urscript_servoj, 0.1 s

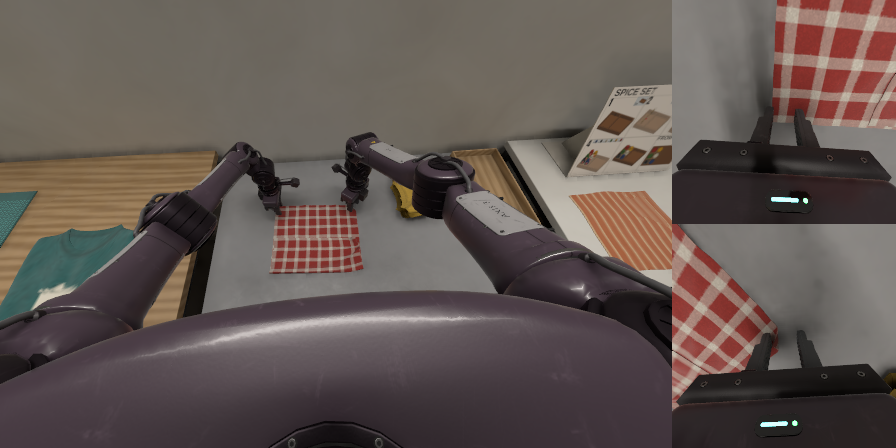R joints 65 2 -95 25 -64 -6 64, 584 -119 764, 0 0 -100, 75 -66 0, 34. L joints 56 7 -55 22 -64 -36 -9, 596 167 764, 0 0 -100, -100 7 0, 28. Torso joints 803. Base. Head -6 62. Camera 121 -6 1495, 47 -5 -88, -10 -100 0
servoj([1.1275, 0.0389, -1.6523, 0.4338, -1.1240, -0.0992, 1.1168]) # right
rq_move(176) # right
servoj([0.9841, 0.1309, -0.9575, 0.3846, -1.1108, -0.6342, -0.1560]) # left
rq_move(190) # left
set_torso([0.803])
set_base([0.000, 0.000, 0.0000])
set_head([-0.0978, 1.0796])

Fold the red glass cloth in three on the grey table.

servoj([1.1229, 0.0248, -1.6572, 0.4078, -1.1199, -0.0911, 1.1079]) # right
rq_move(190) # right
servoj([0.9891, 0.1130, -0.9557, 0.3443, -1.0921, -0.6277, -0.1824]) # left
rq_move(200) # left
set_base([0.000, 0.000, 0.0001])
